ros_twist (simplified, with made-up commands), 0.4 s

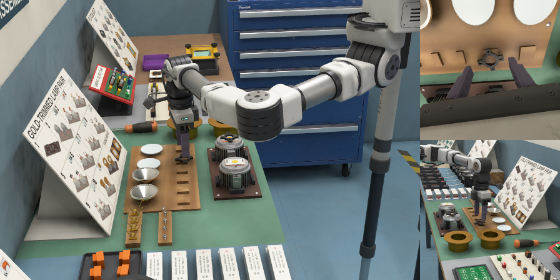R 693 -150 56, -1 0 -100, 11 -99 0, 66. Base. Camera 766 1242 741, -10 -90 -43, -99 12 -2

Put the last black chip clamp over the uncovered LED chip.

twist: {linear: {x: -0.002, y: -0.003, z: -0.056}, angular: {x: 0.00, y: 0.00, z: 0.00}}
gripper: {position: 0.066}
cmd_vel: {linear: {x: 0.000, y: 0.000}, angular: {z: 0.000}}
